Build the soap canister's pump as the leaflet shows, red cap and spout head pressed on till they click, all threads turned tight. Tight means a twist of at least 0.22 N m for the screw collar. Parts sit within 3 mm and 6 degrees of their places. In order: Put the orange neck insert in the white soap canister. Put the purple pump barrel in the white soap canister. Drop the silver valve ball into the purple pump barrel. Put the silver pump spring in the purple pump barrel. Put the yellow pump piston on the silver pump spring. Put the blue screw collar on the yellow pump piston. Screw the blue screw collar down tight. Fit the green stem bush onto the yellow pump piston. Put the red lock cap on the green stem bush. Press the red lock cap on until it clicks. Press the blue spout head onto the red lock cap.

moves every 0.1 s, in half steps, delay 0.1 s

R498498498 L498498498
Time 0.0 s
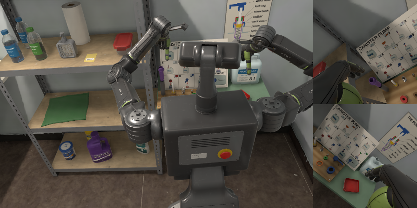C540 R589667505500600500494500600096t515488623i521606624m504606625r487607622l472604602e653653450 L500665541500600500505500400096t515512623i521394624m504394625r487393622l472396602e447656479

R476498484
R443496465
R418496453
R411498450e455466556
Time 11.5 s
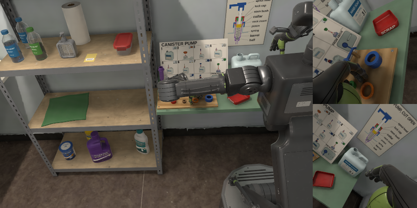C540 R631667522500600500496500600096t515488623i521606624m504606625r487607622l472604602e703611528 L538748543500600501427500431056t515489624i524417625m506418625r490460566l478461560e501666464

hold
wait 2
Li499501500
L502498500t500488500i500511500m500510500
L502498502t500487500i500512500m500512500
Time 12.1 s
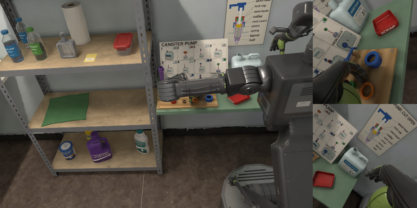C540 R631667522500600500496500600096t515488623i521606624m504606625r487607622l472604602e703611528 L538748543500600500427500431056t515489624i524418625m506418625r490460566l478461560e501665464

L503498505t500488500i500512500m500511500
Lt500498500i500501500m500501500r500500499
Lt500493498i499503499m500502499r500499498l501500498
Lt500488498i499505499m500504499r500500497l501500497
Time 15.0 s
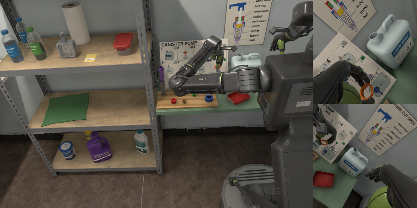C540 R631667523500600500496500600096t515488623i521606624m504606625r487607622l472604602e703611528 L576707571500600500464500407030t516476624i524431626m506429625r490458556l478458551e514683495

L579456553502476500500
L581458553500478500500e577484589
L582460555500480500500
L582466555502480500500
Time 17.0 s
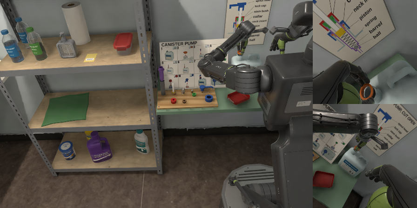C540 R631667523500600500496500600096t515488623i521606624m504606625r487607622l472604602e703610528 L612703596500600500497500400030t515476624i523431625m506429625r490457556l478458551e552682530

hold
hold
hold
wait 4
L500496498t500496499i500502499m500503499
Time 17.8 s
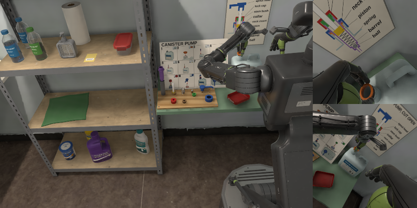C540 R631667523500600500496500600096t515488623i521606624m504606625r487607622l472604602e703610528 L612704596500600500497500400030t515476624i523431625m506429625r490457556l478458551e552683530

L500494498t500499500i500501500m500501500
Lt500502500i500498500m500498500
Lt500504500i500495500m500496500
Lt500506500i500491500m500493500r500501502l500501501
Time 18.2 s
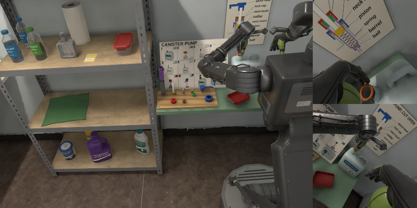C540 R631667523500600500496500600096t515488623i521606624m504606625r487607622l472604602e702610528 L612703596500600500497500400033t515478624i524430625m506428625r490457556l478458551e552683530

Lt500506500i500493500l500501503
Lt500504500m500497500r500502506l501502506
L498494498t500501500i500499500m501500500r500501504
L493478495i500501500m500501500l500501502
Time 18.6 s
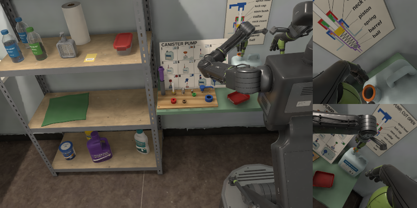C540 R631667523500600500496500600096t515488623i521606624m504606625r487607622l472604602e702610528 L612703596500600500497500400046t515483624i524423625m506422625r490459560l478460555e552683530

L479460489500502502500m500501500r500500502l500500502
L449460478
L418474469499502504500r500500502l501501502e434488471
L398488464501502506500r500500502l500500502e418492457
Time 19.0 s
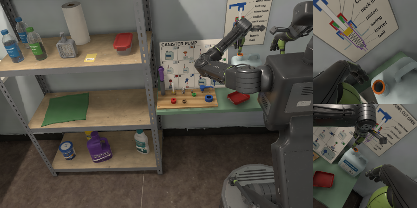C540 R632667523500600500496500600096t515488623i521606624m504606625r487607622l472604602e702610528 L604697593499600500496500400045t515483624i524423625m506423625r490459563l478461557e548680529

L394492463501502506500r500500502l500500502
L394496463499502506500r500500502
L396498466499502506500
L394500467499502506500r500501501
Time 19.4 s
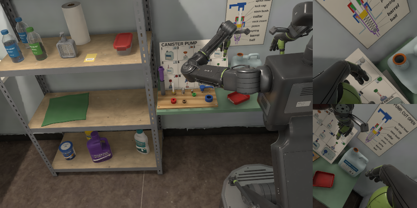C540 R631667522500600500496500600096t515488623i521606624m504606625r487607622l472604602e703611528 L581696586495600501494501400045t515483624i524424625m506423625r490459565l478461560e530680518

L393498469499502506500
L393496469499502506500
L393496471499502506500
L395496474501502506500
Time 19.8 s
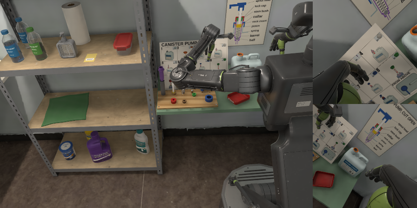C540 R631667523500600500496500600096t515488623i521606624m504606625r487607622l472604602e703611528 L557696579491600501493500400045t515483624i524424625m506423625r490460566l478461560e516677503

L393494473501502506500e455470422
L393490473501502506500e463464427
L395488475501502506500e470464433
L395488475499502506500
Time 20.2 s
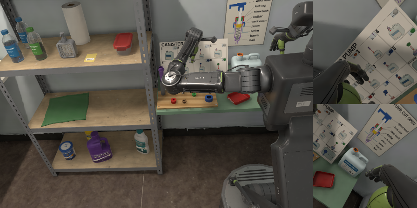C540 R631667523500600500496500600096t515488623i521606624m504606625r487607622l472604602e703611528 L533695574486599502491501400045t515483624i524424625m506423625r490460566l478461560e506671486

L393488475499502506500
L392486477501502506500
L394484477501502506500
L400488476501502506500
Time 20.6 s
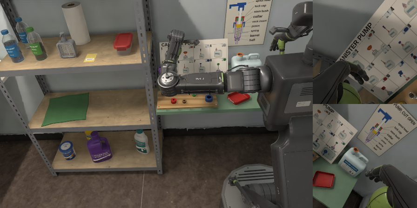C540 R631667523500600500496500600096t515488623i521606624m504606625r487607622l472604602e703611528 L509693569482598502489500401045t515483624i524424625m506423625r490460566l478461560e502664474

L410494478
L434506484499500504500
L459516490
L483512495
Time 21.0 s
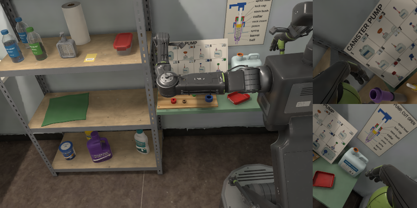C540 R631667522500600500496500600096t515488623i521606624m504606625r487607622l472604602e703611528 L492693566480598502488500401045t515483624i524424625m506423625r490460566l478461560e501661468

L496502497
hold
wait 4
L504496499
hold
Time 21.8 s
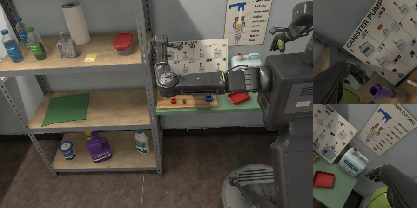C540 R631667523500600500496500600096t515488623i521606624m504606625r487607622l472604602e703611528 L490695565479598502489499401045t515483624i524424625m506423625r490460566l478461560e501660467

hold
hold
L504512499502500500500t500488500i500512500m500512500
L506528499
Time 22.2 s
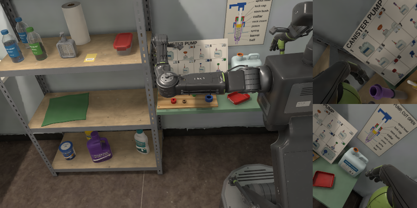C540 R631667523500600500496500600096t515488623i521606624m504606625r487607622l472604602e703611528 L491695566479598502489500401044t515483624i524424625m506423625r490460566l478461560e501660467

L504528499t500489500i500512500m500512500
L502518498t500497500
L502506498t500497500i500504500m500504500
Lt500498499i500501499m500501499
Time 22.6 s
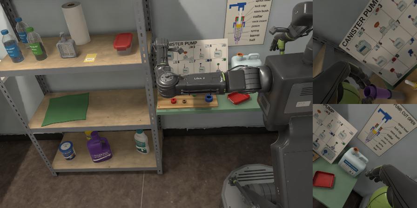C540 R631667523500600500496500600096t515488623i521606624m504606625r487607622l472604602e703611528 L491700566479598503489501401020t515472624i524437626m506436625r490460566l478461560e501660466

Lt501492498i499503499m500503499r500499498l501500498
Lt501487496i499505498m500506497r500500497
Lr500500497l501499497
L502500498t501487497i499506499m500507498r500500497
Lr500500497l501500497
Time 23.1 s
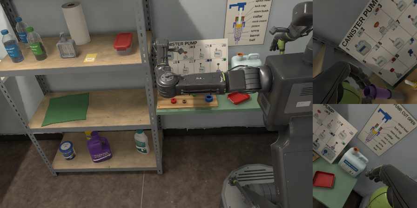C540 R631667522500600500496500600096t515488623i521606624m504606625r487607622l472604602e703611528 L491700566479598503489501401018t515470624i524438625m506437625r490460564l479461558e501660466

Li499506498r500500497l500500498
L502496498r500500497l500500498
L502470498r500500497l500500498
L502438498t500490497i499505499m500506498l500499498
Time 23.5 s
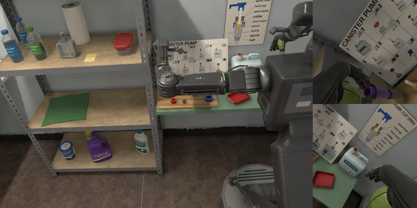C540 R631667522500600500496500600096t515488623i521606624m504606625r487607622l472604602e703611528 L491700565479598503489500401017t515470624i524438625m506437625r490460560l479460555e501660466

L502408498502500500500t500492498i500503499m500505498r500499498l500499498
L502396498l500499498
L504402499t500493498m500504499r499499499
L508418499t500495499i499502500m500503499r499498499
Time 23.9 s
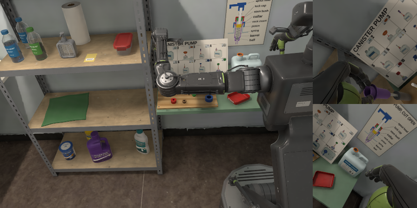C540 R631667522500600500496500600096t515488623i521606624m504606625r487607622l472604602e703611528 L491683566479598503489501401017t515470624i524438625m506437625r491459558l479459552e501661470

L528432504r499499500l500500501
L553442512r500499501
L580450519500498502500t501495499i500503499m500504499l500500502e512498551
L596458523t501495499i500503499r500500501
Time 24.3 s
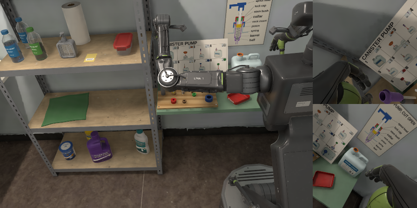C540 R631667523500600500496500600096t515488623i521606624m504606625r487607622l472604602e703611528 L496668567479598503489501401011t515466623i523440625m506440624r490458557l478459552e503662480

L582468519500498500500t500501501i501500500m500499501r500502508l501502507
L543484509t499504502i500497501m500497502r500502507l501502506
Lm500497501
Lr500500502l500500502
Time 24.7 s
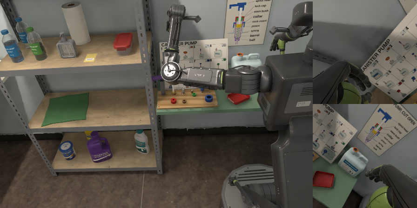C540 R632667523500600500496500600096t515488623i521606624m504606625r487607622l472604602e703611528 L512662571479598503490501401010t515465624i524441625m506440625r490460564l479461558e506662489

L501496496t500501500
L504496499
hold
hold
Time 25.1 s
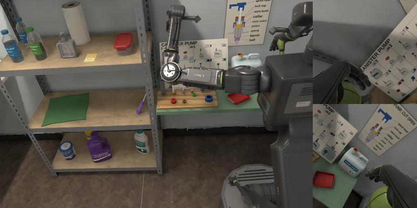C540 R631667522500600500496500600096t515488623i521606624m504606625r487607622l472604602e703611528 L512662571479598503490501401014t515468625i523439625m506439625r490460566l479461560e506662489

hold
hold
hold
hold
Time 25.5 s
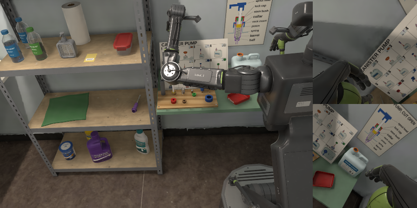C540 R631667523500600500496500600096t515488623i521606624m504606625r487607622l472604602e703611528 L512662571479598503490501401014t515468625i523439625m506439625r490460566l479461560e506662489

hold
hold
hold
hold
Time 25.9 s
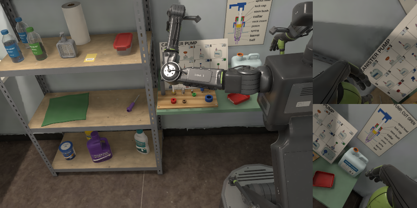C540 R631667523500600500496500600096t515488623i521606624m504606625r487607622l472604602e703611528 L512662571479598503490501401014t515468625i523439625m506439625r490460566l479461560e506662489

hold
hold
hold
hold
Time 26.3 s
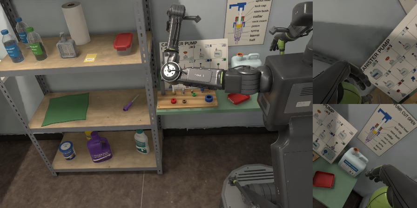C540 R631667523500600500496500600096t515488623i521606624m504606625r487607622l472604602e703611528 L512662571479598503490501401014t515468625i523439625m506439625r490460566l479461560e506662489

hold
hold
hold
hold
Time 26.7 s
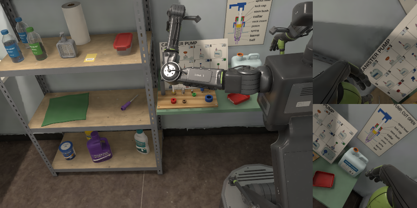C540 R631667523500600500496500600096t515488623i521606624m504606625r487607622l472604602e703611528 L512662571479598503490501401014t515468625i523439625m506439625r490460566l479461560e506662489

hold
hold
hold
hold
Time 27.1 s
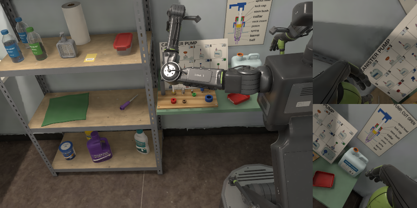C540 R631667523500600500496500600096t515488623i521606624m504606625r487607622l472604602e703611528 L512662571479598503490501401014t515468625i523439625m506439625r490460566l479461560e506662489

hold
L508504473499490492500
L512510447499482484500
L514514435499476478500
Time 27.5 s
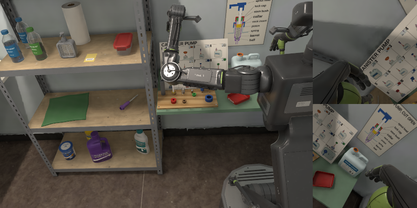C540 R631667523500600500496500600096t515488623i521606624m504606625r487607622l472604602e703611528 L512663569481598502493501400014t515468625i523439625m506439625r490460566l479461560e505662487

L514516435502474476500
L513518439502474474500
L513520443502474474500
L515522446504472474500
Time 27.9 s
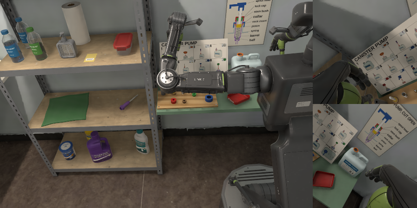C540 R631667522500600500496500600096t515488623i521606624m504606625r487607622l472604602e703611528 L515667556498600501512501401014t515468625i523439625m506439625r490460566l479461560e501658469

L514524448506472475500
L512528449506474473500
L512530451508474473500
L512534451510474475500
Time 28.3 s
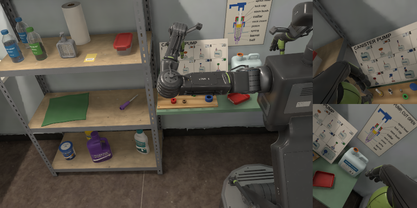C540 R631667522500600500496500600096t515488623i521606624m504606625r487607622l472604602e703611528 L519673545517598506532500405014t515468625i523439625m506439625r490460566l479461560e503644446

L513538453512474478500e533474420
L513544455512472478500e533482428
L513550457512472478500e534484437
L514554462513476480500e531492442
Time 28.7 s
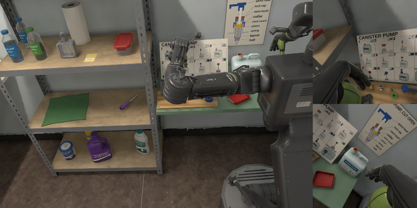C540 R631667522500600500496500600096t515488623i521606624m504606625r487607622l472604602e703611528 L522681535531593519551501414014t515468625i523439625m506439625r490460566l479461560e510638428

L513552466513480484500e527496456
L509532481507488491500
L505510495
L502500500498500500500
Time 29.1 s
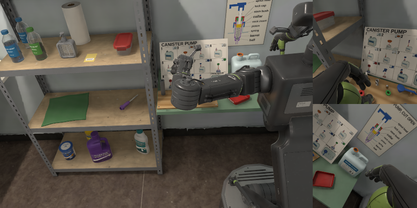C540 R631667522500600500496500600096t515488623i521606624m504606625r487607622l472604602e703611528 L524691529539587532563501422014t515468625i523439625m506439625r490460566l479461560e515636419

L502498502498500500500
hold
L502498500
hold
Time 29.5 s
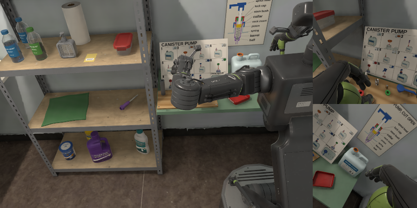C540 R631667522500600500496500600096t515488623i521606624m504606625r487607622l472604602e703611528 L524691529539587532563500422014t515468625i523439625m506439625r490460566l479461560e515636419

B499503500
B497508500
B495515500
B493521500
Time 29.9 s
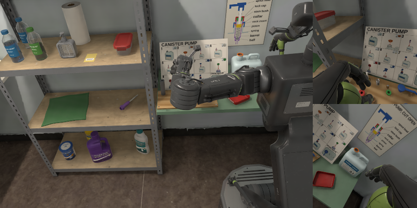C540 R630667522499600500496500600096t515488623i521606624m504606625r487607622l472604602e701611528 L523691528539587531563500422014t515468625i523439625m506439625r490460566l479461560e514636419

B491527500
B489532500
B488537499
B486542499
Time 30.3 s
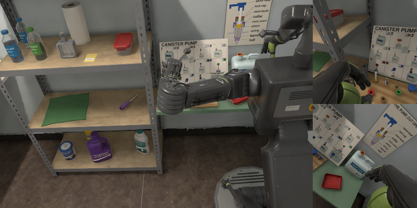C540 R617667517500600500496500600096t515488623i521606624m504606625r487607622l472604602e690611524 L510691523539587531563500422014t515468625i523439625m506439625r490460566l479461560e503636414

B485546499
B483550500
B482553500
B481557500
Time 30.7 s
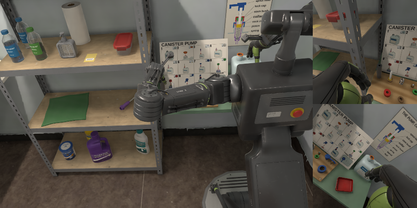C540 R597667509500600500496500600096t515488623i521606624m504606625r487607622l472604602e671611516 L490691516539587531563500422014t515468625i523439625m506439625r490460566l479461560e484636407

B480559499
B479561499
B479562499
B479562499
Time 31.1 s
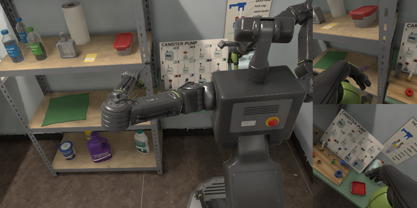C540 R572667499500600500496500600096t515488623i521606624m504606625r487607622l472604602e646611506 L465692506539587531563500422014t515468625i523439625m506439625r490460566l479461560e459636398

B479562499
B479562500
B480562500
B480560499
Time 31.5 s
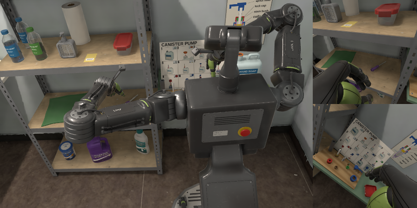C540 R545667489500600500496500600096t515488623i521606624m504606625r487607622l472604602e620611496 L438691496539587531563500422014t515468625i523439625m506439625r490460566l479461560e432636388

B481557499
B482554500
B483550500
B484546499
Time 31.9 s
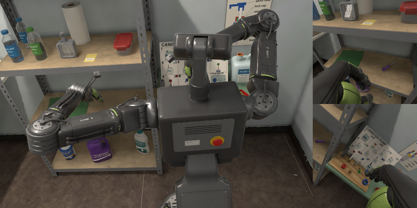C540 R521667480500600500496500600096t515488623i521606624m504606625r487607622l472604602e596611487 L414691487539587531562500422014t515468625i523439625m506439625r490460566l479461560e407636379

B486542499
B487538500
B489533500
B491527500
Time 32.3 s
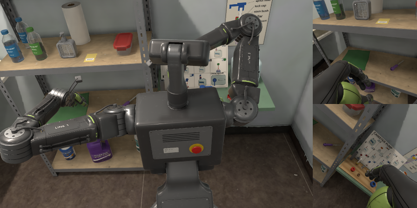C540 R504667474500600500497500600096t515488623i521606624m504606625r487607622l472604602e578611480 L397691481539587531562500422014t515468625i523439625m506439625r490460566l479461560e389636372

B493521500
B495515500
B497509500
hold
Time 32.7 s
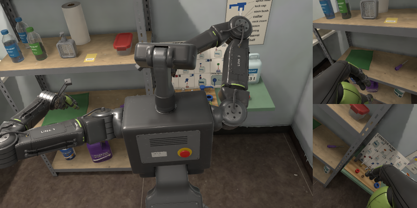C540 R496667471500600500497500600096t515488623i521606624m504606625r487607622l472604602e568611476 L389691478539587531562500422014t515468625i523439625m506439625r490460566l479461560e379636369

hold
hold
R500502502 L502502502
R498508500e496508501 L498508500e500510500
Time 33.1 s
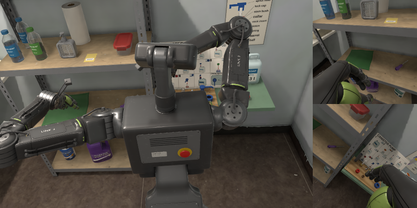C540 R496667471500600500497500600096t515488623i521606624m504606625r487607622l472604602e567611476 L389691478539587531562500422014t515468625i523439625m506439625r490460566l479461560e379636369

R500516500e498518500 L498518500e500520500
R502526500e500528498 L502526500e500528500
R504534501e500536498 L504532501e500536500
R504542501e498542500 L504540501e500542500
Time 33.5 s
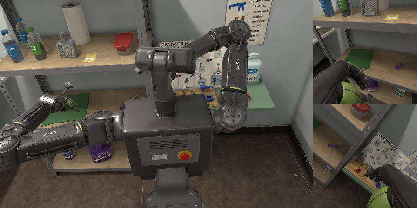C540 R495672471500600500497500600096t515488623i521606624m504606625r487607622l472604602e567614476 L388696478539587531562500422014t515468625i523439625m506439625r490460566l479461560e379640369

R502548500e495546503 L502548500e500544500
R502552500e495546503 L502552500e498544502
R502546500e498544502 L502546500e500542502
R502542500e498542502 L502542502e500542500
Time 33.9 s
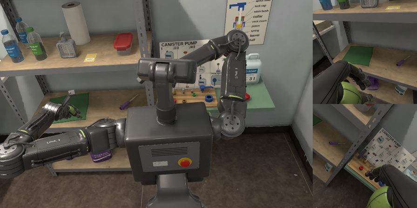C540 R495682471500600500497500600096t515488623i521606624m504606625r487607622l472604602e567624477 L388707478539587531562500422014t515468625i523439625m506439625r490460566l479461560e378649369

R502542500e498542502 L502540500e500542500
R502540502e498540500 L502536500e500542500
R502540502e498540500 L502538502e500542500
R502538500e498540500 L502538502e500540500
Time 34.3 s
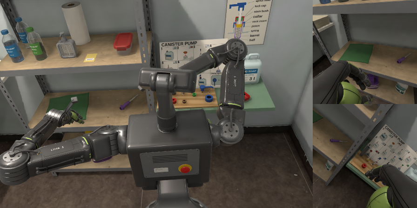C540 R495691471500600500497500600096t515488623i521606624m504606625r487607622l472604602e567633477 L388716478539587531562500422014t515468625i523439625m506439625r490460566l479461560e378658369

R502540500e498540500 L502540500e500540500
R502538500e498540500 L502538500e500540500
R502538502e498540500 L502538502e500542500
R502540502e498540500 L502540502e500542500
